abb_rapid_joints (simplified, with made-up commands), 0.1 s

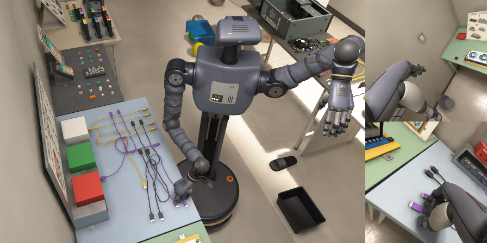R joints 2 5 -35 98 -32 -93 89, 433 -128 16, 6 4 -100, 57 -82 0, 15, tips 15 26 125, 15 68 126, 7 43 75, -10 40 66, -21 39 60. L joints -3 136 39 91 123 -80 28, 451 302 704, 0 0 -100, -100 0 0, 96, tips 15 12 123, 21 -106 124, 4 -106 125, -13 -107 122, -28 -104 102. Torso joints 821. Base. Camera 1191 -116 1423, -67 -4 -74, -11 99 5
T_ROB_R: MoveAbsJ [2.0,4.6,-35.5,97.8,-32.2,-92.9,89.2], v10, fine, tool0;
T_ROB_R: g_MoveTo 15.0;
T_ROB_R: Set_thumb [15.1,25.6,124.6];
T_ROB_R: Set_index [14.9,67.7,125.9];
T_ROB_R: Set_middle [6.5,43.4,74.6];
T_ROB_R: Set_ring [-9.8,40.0,65.8];
T_ROB_R: Set_little [-21.1,39.3,59.7];
T_ROB_L: MoveAbsJ [-3.0,135.5,39.0,91.2,123.5,-80.1,28.1], v10, fine, tool0;
T_ROB_L: g_MoveTo 96.0;
T_ROB_L: Set_thumb [15.0,12.0,123.1];
T_ROB_L: Set_index [21.1,-105.7,124.2];
T_ROB_L: Set_middle [4.0,-106.2,125.3];
T_ROB_L: Set_ring [-12.6,-106.9,121.5];
T_ROB_L: Set_little [-28.2,-104.4,102.2];
Set_torso [821.5];
Set_base [0.0,0.0,0.0];

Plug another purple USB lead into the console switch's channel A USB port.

T_ROB_R: MoveAbsJ [2.7,4.1,-35.5,96.9,-32.2,-92.8,89.2], v40, fine, tool0;
T_ROB_R: g_MoveTo 15.3;
T_ROB_R: Set_thumb [15.2,25.4,124.7];
T_ROB_R: Set_index [14.7,68.0,125.9];
T_ROB_R: Set_middle [6.5,43.3,74.5];
T_ROB_R: Set_ring [-9.9,39.8,66.4];
T_ROB_R: Set_little [-20.6,39.5,59.7];
